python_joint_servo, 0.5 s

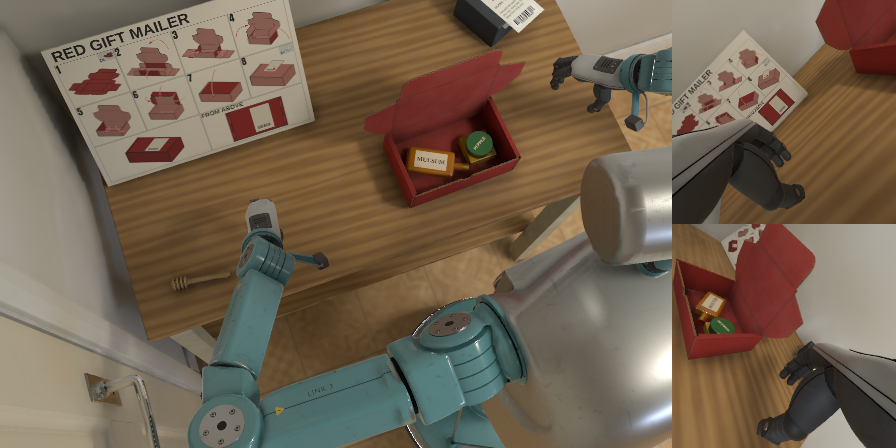R joints 45 72 -59 132 43 -54 40, 416 -240 890, 2 1 -100, 90 43 3, 62, tips 16 8 124, 21 85 126, 4 85 125. L joints 38 89 -60 122 45 -35 45, 414 380 866, 0 0 -100, -98 18 0, 37, tips 15 -21 124, 21 -73 125, 4 -73 125. Torso joints 300. Base. Camera 41 438 2139, 26 -13 -96, -42 -91 1
right.servo_j([0.792, 1.251, -1.026, 2.304, 0.747, -0.943, 0.698])
right.gripper.move(0.062)
right.move_thumb(0.016, 0.008, 0.124)
right.move_index(0.021, 0.085, 0.126)
right.move_middle(0.004, 0.085, 0.125)
left.servo_j([0.667, 1.551, -1.040, 2.131, 0.788, -0.617, 0.782])
left.gripper.move(0.037)
left.move_thumb(0.015, -0.021, 0.124)
left.move_index(0.021, -0.073, 0.125)
left.move_middle(0.004, -0.073, 0.125)
torso.move(0.300)
base.move(0.000, 0.000, 0.000)

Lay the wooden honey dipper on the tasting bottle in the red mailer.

right.servo_j([0.792, 1.250, -1.026, 2.305, 0.746, -0.944, 0.698])
right.move_index(0.021, 0.086, 0.126)
right.move_middle(0.004, 0.086, 0.125)
left.servo_j([0.595, 1.635, -1.046, 1.749, 1.635, -0.347, -0.152])
left.move_index(0.021, -0.072, 0.125)
